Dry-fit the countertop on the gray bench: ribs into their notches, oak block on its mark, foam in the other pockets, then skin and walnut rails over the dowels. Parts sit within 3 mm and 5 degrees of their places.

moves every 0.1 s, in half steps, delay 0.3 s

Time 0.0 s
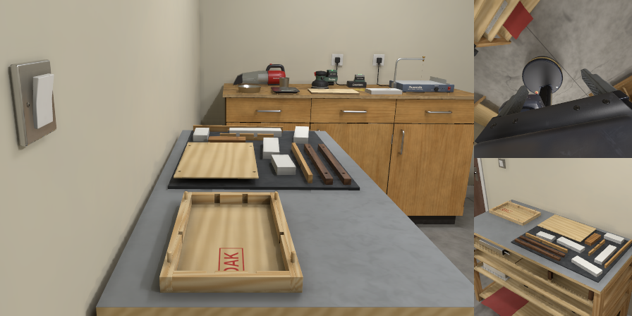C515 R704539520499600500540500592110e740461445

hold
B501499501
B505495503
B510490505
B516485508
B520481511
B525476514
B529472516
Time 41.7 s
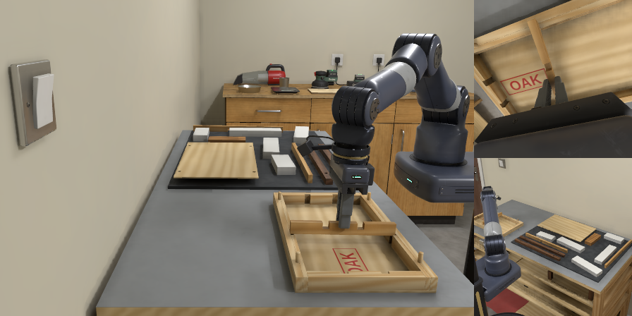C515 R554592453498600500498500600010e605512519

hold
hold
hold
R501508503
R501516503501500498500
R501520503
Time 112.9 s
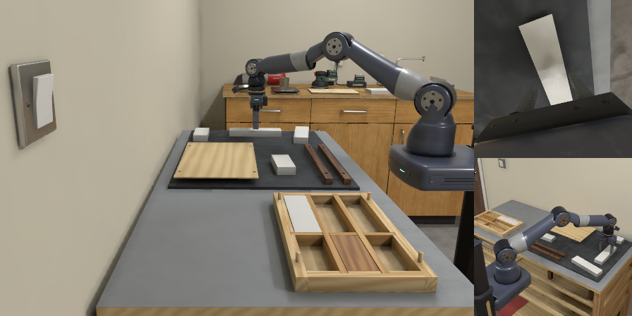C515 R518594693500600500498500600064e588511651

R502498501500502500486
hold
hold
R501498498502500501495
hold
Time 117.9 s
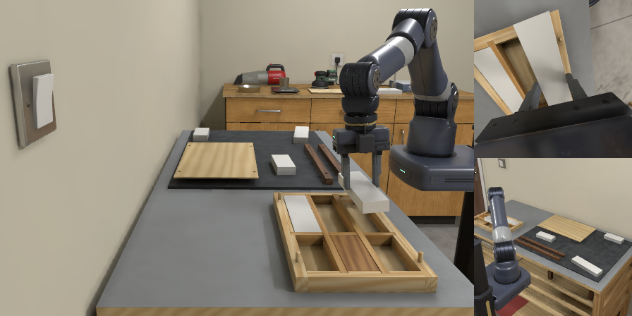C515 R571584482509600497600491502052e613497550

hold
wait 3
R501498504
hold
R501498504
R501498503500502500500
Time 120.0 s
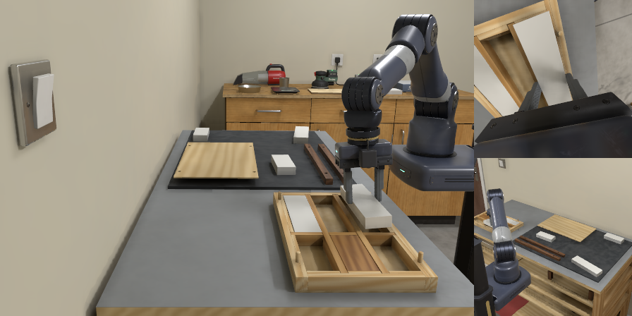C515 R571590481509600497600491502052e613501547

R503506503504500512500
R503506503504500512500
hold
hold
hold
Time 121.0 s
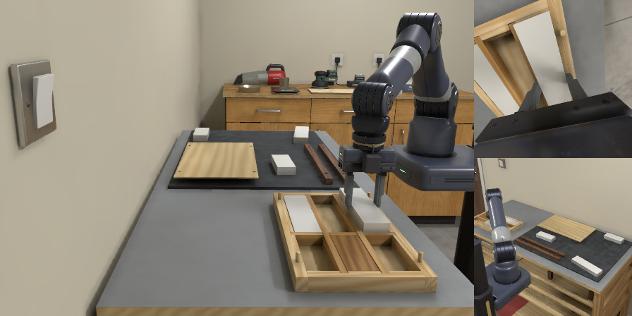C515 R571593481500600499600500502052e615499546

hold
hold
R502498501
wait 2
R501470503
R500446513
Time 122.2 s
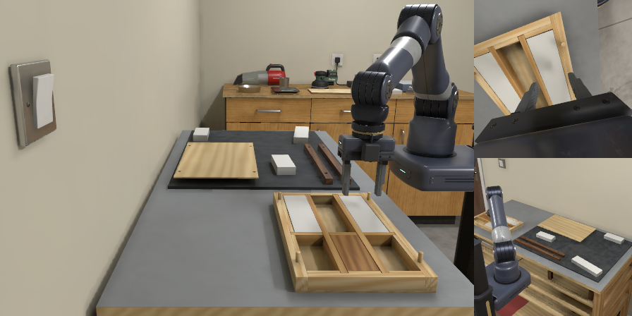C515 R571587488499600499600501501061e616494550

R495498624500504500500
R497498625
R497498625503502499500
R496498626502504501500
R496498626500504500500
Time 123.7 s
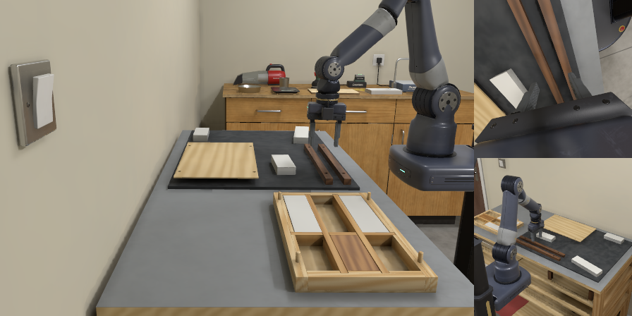C515 R567584589499600499600501493061e626465601

R494498626502502501500
R494498626502504501500
R492500625
R492500625503502499500
R492498625503504499500
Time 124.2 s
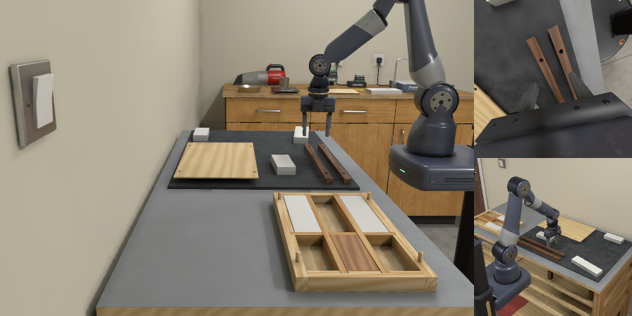C515 R566584623499600498600500490064e626465613

R494498626
R494498628502502501500
R492498625502504501500
R494498621
R495502613
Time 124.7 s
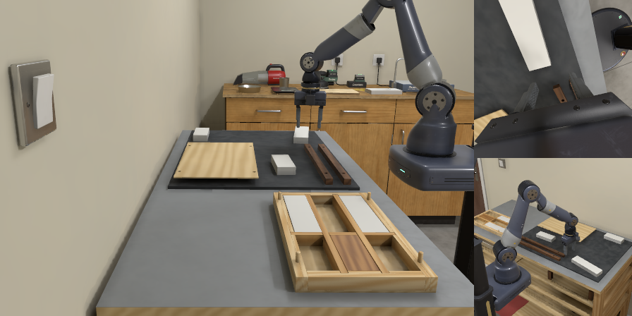C515 R565584657500600499599500487064e622469626

R496516581502502501500
R496526545
R498520518
hold
hold
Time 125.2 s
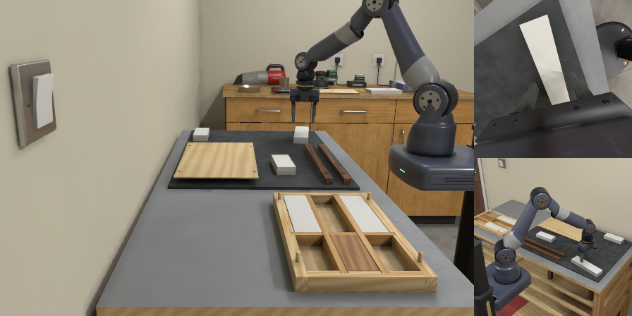C515 R564587684499600499599501485064e617476641

hold
hold
hold
R501500496
hold
hold
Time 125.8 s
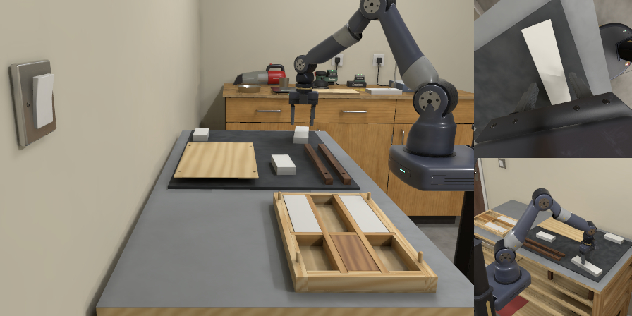C515 R564588685499600500599501485064e616477643

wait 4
R501516498
R499534497
R498538499
R500528500
R503516499
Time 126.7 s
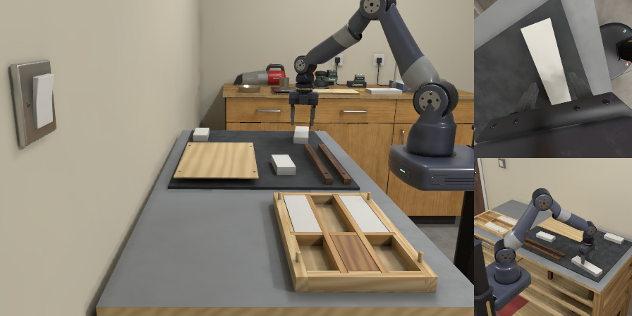C515 R564590685499600500599501485064e616478644

hold
R502498501500500500500
R500498500500500500486
hold
hold
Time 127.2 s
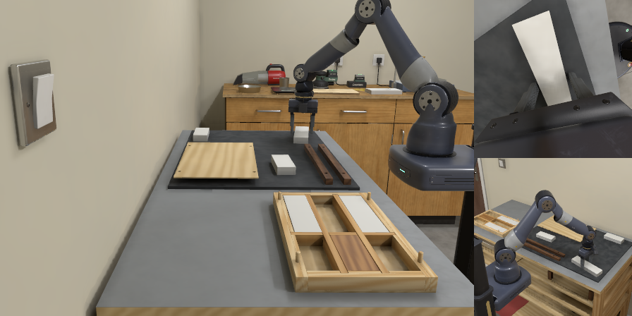C515 R563596685499600500599501485064e613480646

R502498501500500500495
hold
hold
R501500498
hold
hold
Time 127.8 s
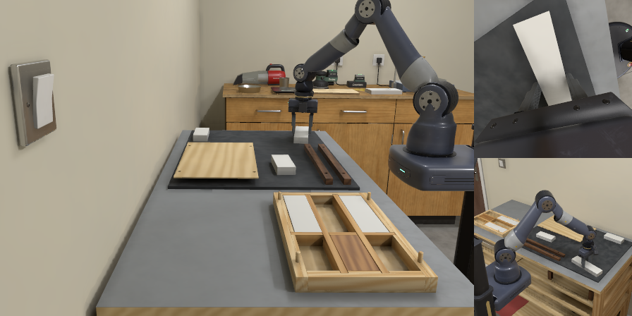C515 R563596685499600499599501485052e613481646

R503472499
R501442496
R500424483
R500426460
R498450423500498500500
R497482392
R496498377499498502500
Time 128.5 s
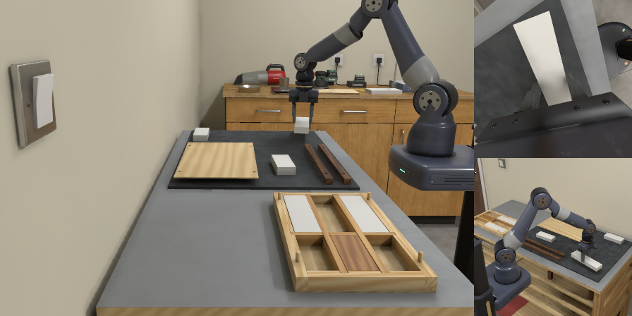C515 R563584682499600500599501485052e617476642

R497500375497496501500
R497500375497496501500
R496500377
R496498377497498503500
R496498377
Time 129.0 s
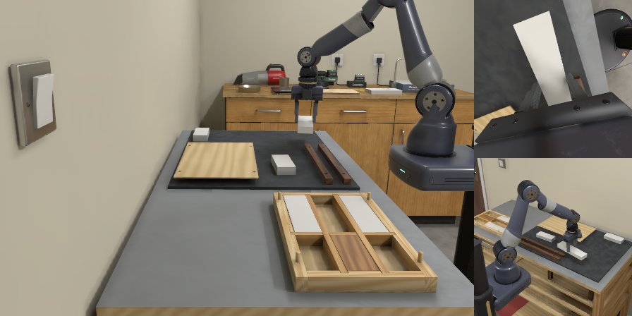C515 R562580652499600500599501488052e623468626

R496500377499496502500
R494500376499496502500
R494500376
R494498376497498501500
R494498376497496503500
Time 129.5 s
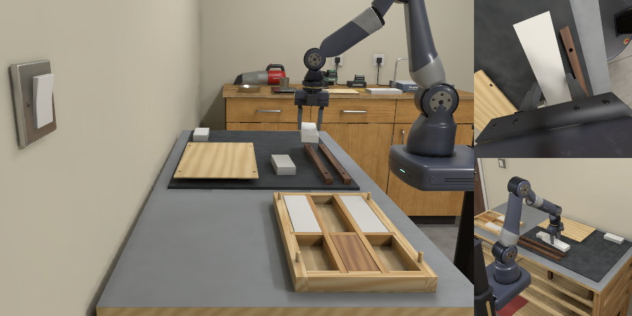C515 R561580618497600500599503490052e626465613

R496500377
R496500377497498501500
R494500376497498501500
R492498376497496501500
R493500374
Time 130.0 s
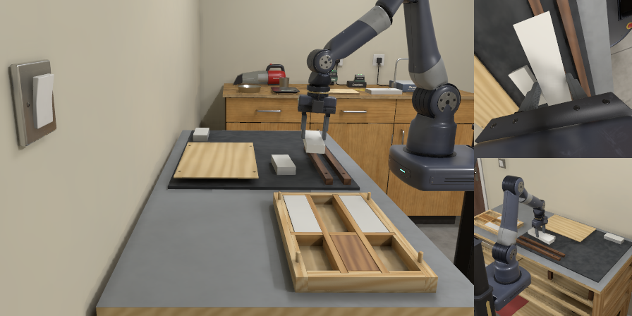C515 R559580584495600499600504492052e625466602

R494500376497498501500
R494498376499498504500
R494498376499496504500
R496498377
R496498377497498501500
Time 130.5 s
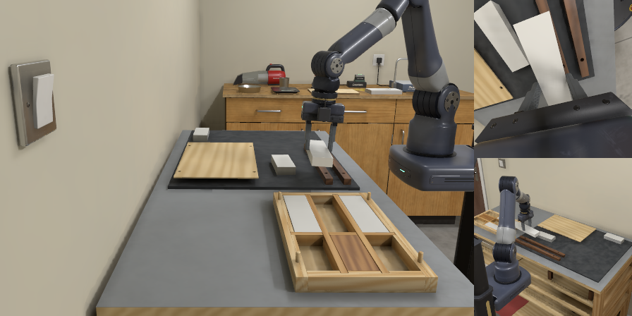C515 R558580550494600498600505495052e620470588

R494498376497498501500
R493500378497496501500
R495500379
R496498377499498504500
R497500382499498504500
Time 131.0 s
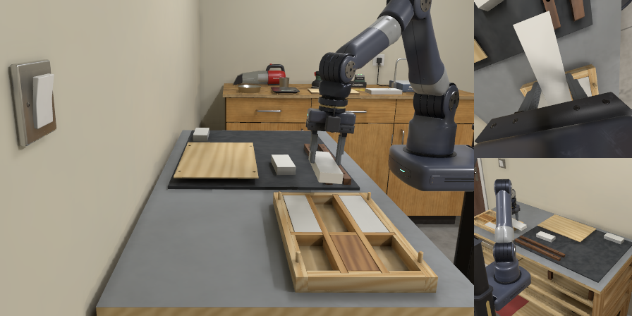C515 R556580516493600497600507497052e615479570

R498514395
R497528416497498501500
R498538452
R499538485
R500524500
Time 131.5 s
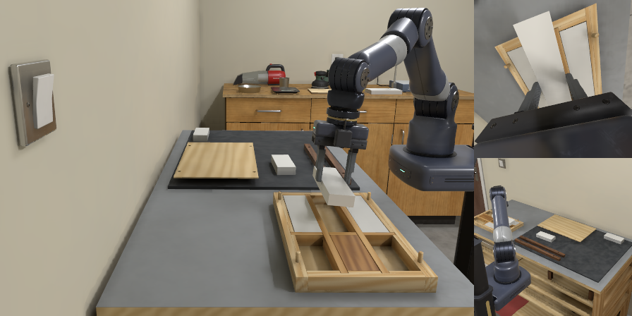C515 R555582485492600497600508499052e611497552

hold
R501498503
hold
hold
hold
hold
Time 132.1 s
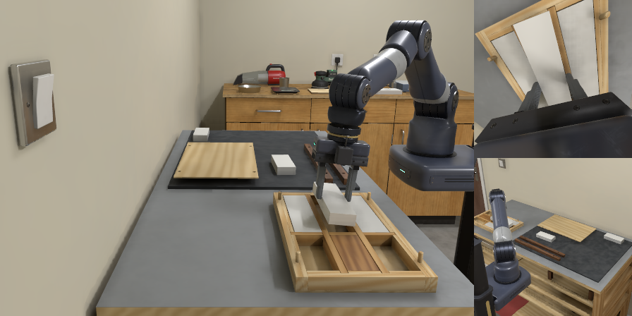C515 R554589481491600496600509500052e609504547

hold
R502496505
hold
hold
R501500503
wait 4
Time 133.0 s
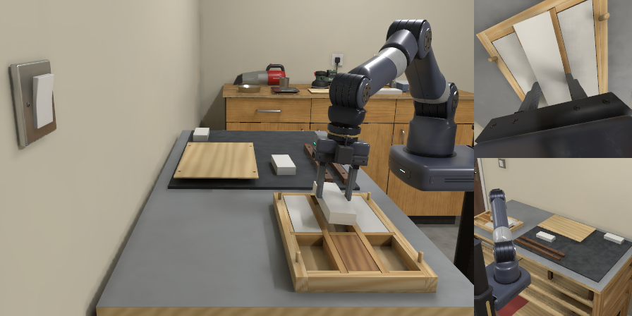C515 R555589481491600496600509500052e609504547

hold
R500500500500496500500
R498504499500494500500
R498508499500496500500
R500508500
R505504504
R508502507
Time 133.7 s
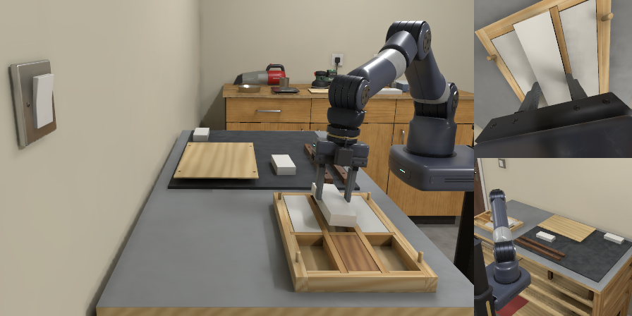C515 R554590481492600496600508502052e609504547

R504502506501500496500
R501502503503500491500
R499506504505500487500
R499506504504500489500
hold
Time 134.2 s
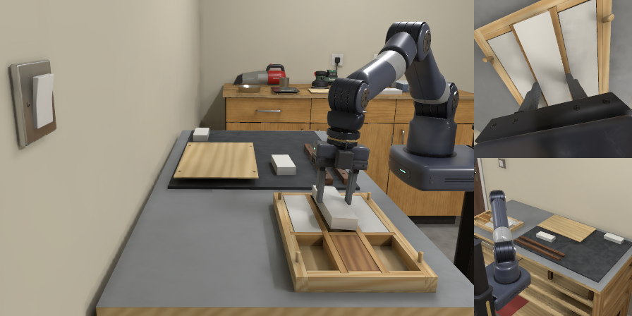C515 R555591481494600497600506503052e609505547

R501500503501498498500
hold
hold
R501506503
R501512503
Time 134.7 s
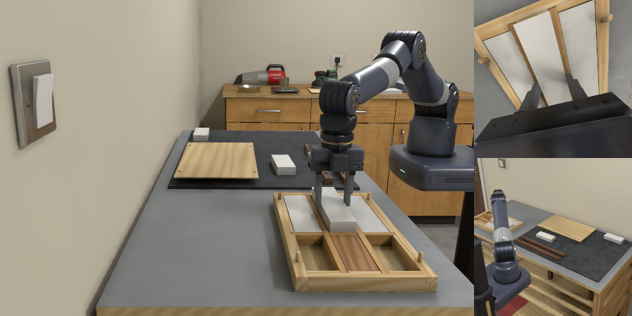C515 R554592481501600499600500503052e606510545

R501514503
R501512503500500500510
R501508503500500500509
hold
hold
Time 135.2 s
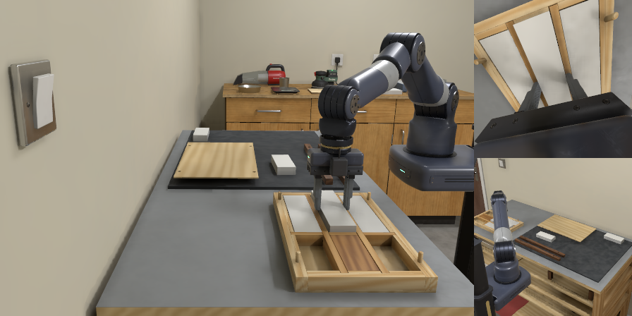C515 R554595481501600499600500503052e606512545

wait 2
R501470503
R497446509
R475448540499500502500
R454466573501500504500
R439480591500500506500
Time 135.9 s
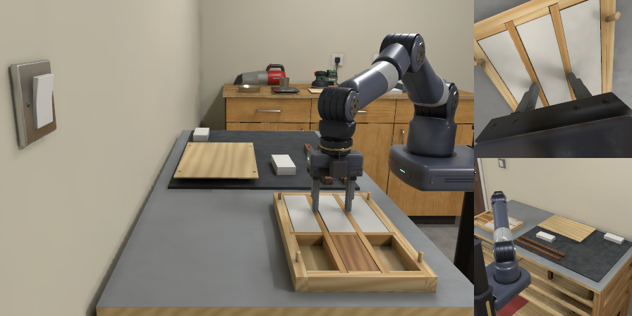C515 R554594481501600499600499503061e606511545

R434492597500500506500
R431500600500502506500
R431502602499502508500
R433500601499500508500
R434500599502500507500
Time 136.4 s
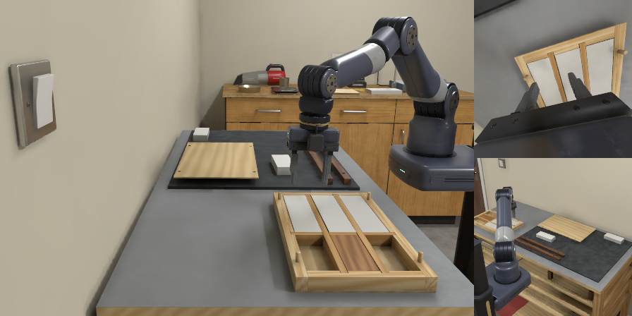C515 R541586499497600499600503503061e602501556

R433500601502500507500
R432500603500500506503
R432498603500500506500
R434500599502500507500
R432500599501500509500
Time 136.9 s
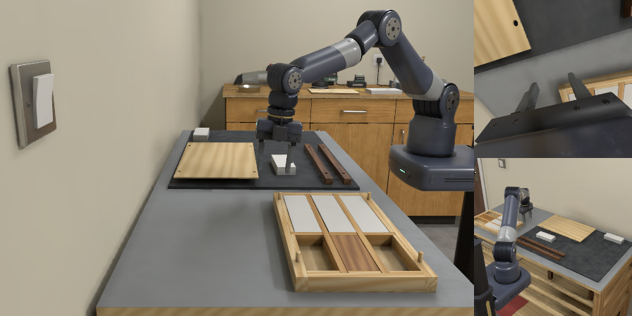C515 R524586524491600499600509502061e595497570

R431500600499502508500
R433500601500502506500
R433500601500500506500
R433498601499500508500
R436500600499500508500
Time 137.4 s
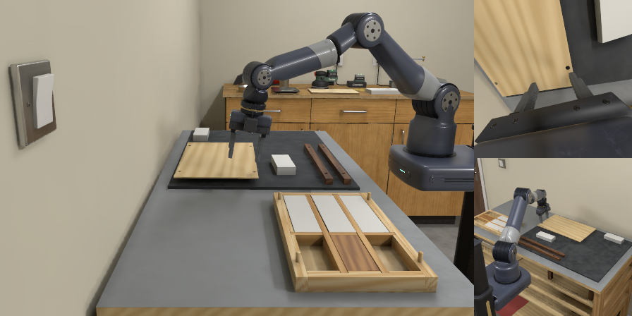C515 R504587554484599499599516502064e588499583

R434500599502500507500
R432500599502500507500
R434500597499502508500
R439500591499502508500
R452498572
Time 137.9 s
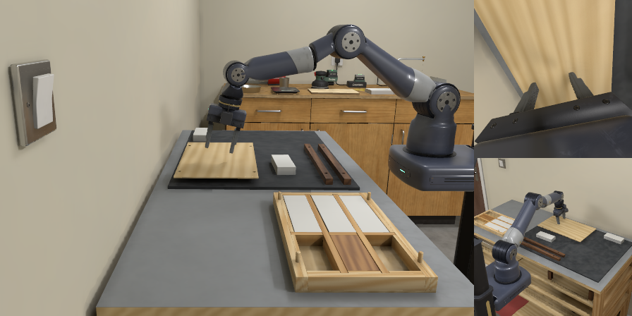C515 R487587579478598498598522502064e579508596

R467500550501500504500
R484498526
hold
hold
hold
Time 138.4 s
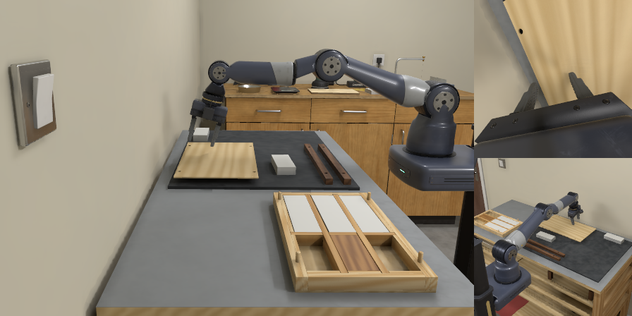C515 R470588602473596499596527501064e571525606

hold
hold
hold
R503498499
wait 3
B500497500
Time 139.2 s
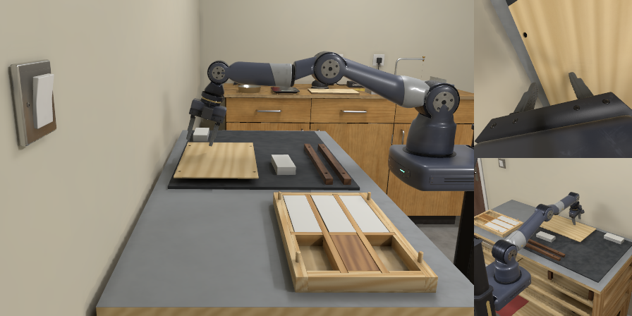C515 R469588603472596499596528501064e570526607

B500489500
B501478500
B501467500
B502457500
B502449499
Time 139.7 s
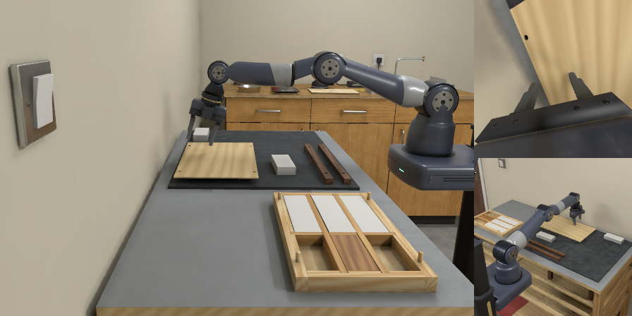C515 R469588606472596499596528502064e570526608

B502442499
B502437500
B503434500
B503435499
B502437499
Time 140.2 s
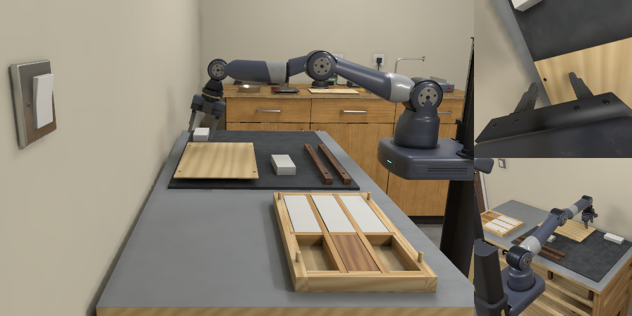C515 R468588633472596499596528501064e569526633

B502441500
B502448500
B502456500
B501465500
B501476500
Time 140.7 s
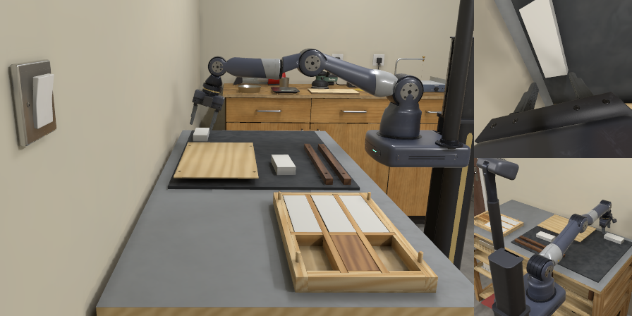C515 R466588665472596499596528501064e567526668

B501487499
hold
hold
hold
hold
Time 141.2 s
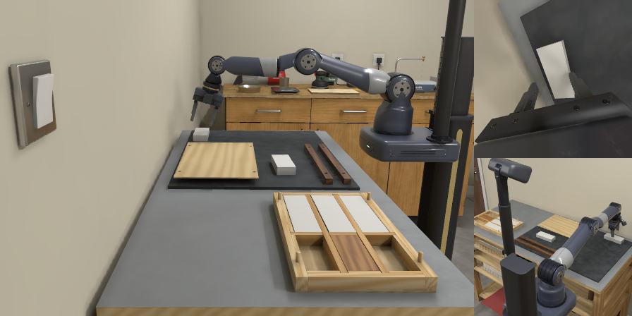C515 R464588682472596499596528501064e565526685

hold
R503502497
R502504494
R502502494
hold
R504498501
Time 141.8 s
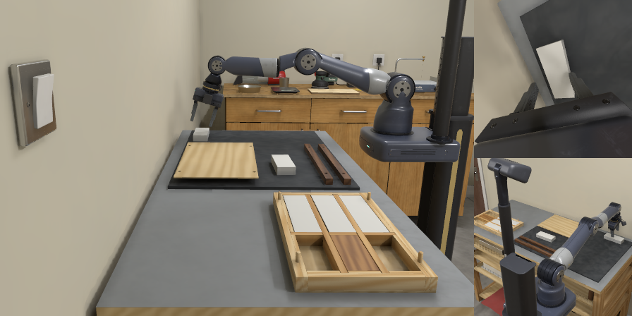C515 R464588681472596499596528501064e565526684

hold
hold
hold
hold
hold
